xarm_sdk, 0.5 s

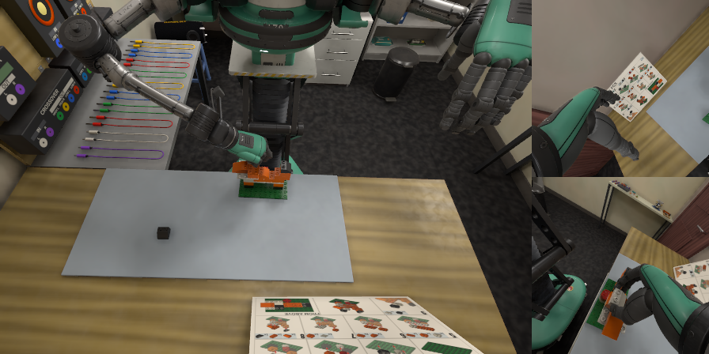R 337 -48 148, -20 1 -98, 1 100 0, 26, tips 15 25 124, 24 66 125, 7 66 125, -10 42 56, -22 42 51. L 458 261 486, 0 0 -100, -97 25 0, 96, tips 15 12 123, 21 -106 124, 4 -106 125, -13 -107 122, -28 -104 102. Base. Camera 773 -18 739, -53 1 -85, -3 100 3
right.set_servo_cartesian([337.4, -48.0, 148.4, 179.8, -11.7, 179.3])
right.set_gripper_position(231)
right.move_thumb(15.5, 25.1, 123.9)
right.move_index(23.7, 66.2, 125.2)
right.move_middle(6.7, 66.2, 125.1)
right.move_ring(-10.0, 42.2, 56.1)
right.move_little(-21.7, 41.7, 50.7)
left.set_servo_cartesian([457.9, 261.4, 486.0, -179.9, -0.2, -104.8])
left.set_gripper_position(850)
left.move_thumb(15.1, 12.0, 123.1)
left.move_index(21.1, -105.7, 124.2)
left.move_middle(4.0, -106.2, 125.3)
left.move_ring(-12.5, -106.9, 121.6)
left.move_little(-28.1, -104.4, 102.2)
base.move(0.0, 0.0, 0.0)

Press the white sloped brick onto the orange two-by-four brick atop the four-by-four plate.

right.set_servo_cartesian([337.4, -45.8, 140.4, 179.6, -12.7, 179.4])
right.set_gripper_position(99)
right.move_thumb(16.6, 47.3, 117.0)
right.move_index(22.3, 55.4, 122.1)
right.move_middle(6.0, 55.0, 120.9)
right.move_ring(-10.1, 42.4, 55.9)
right.move_little(-21.3, 41.7, 50.7)
left.set_servo_cartesian([458.0, 261.4, 485.9, -180.0, -0.2, -104.7])
base.move(-0.1, 0.0, 0.0)
